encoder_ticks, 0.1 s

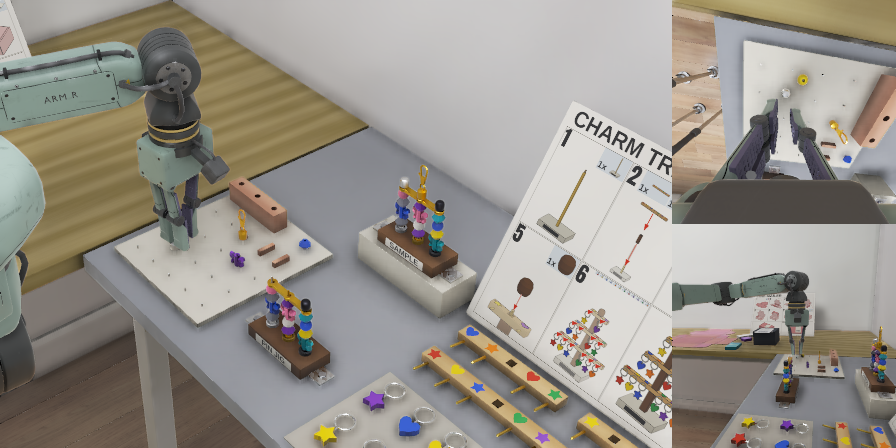R joints -72 91 84 111 -94 -95 -123, 669 132 56, 0 -1 -100, 99 -11 0, 15. Torso joints 619. Base. Camera -168 -657 935, 67 43 -61, 56 -83 2
1226,3088,3008,3312,981,971,653,15,619,0,0,2048

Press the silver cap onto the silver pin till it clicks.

1217,3084,3017,3288,994,973,677,15,617,0,0,2048
